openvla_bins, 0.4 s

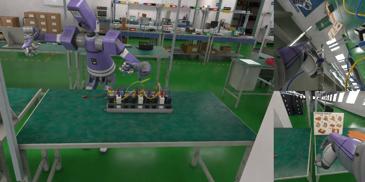R -759 -258 1503, 41 87 26, -26 39 -88, 9, tips 18 30 106, 18 64 108, 7 43 74, -10 40 66. L -76 -123 1296, -14 37 -92, 94 35 0, 2, tips 18 -34 106, 18 -57 108, 6 -45 63, -10 -43 56. Base. Camera 692, 7 -91 -40

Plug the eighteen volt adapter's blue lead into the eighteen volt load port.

128 128 128 128 128 128 23 128 128 128 128 128 128 128 128 128 128 128 128 159 124 191 151 113 91 0 128 128 128 128 128 128 128 128 128 128 128 128 128 128 128
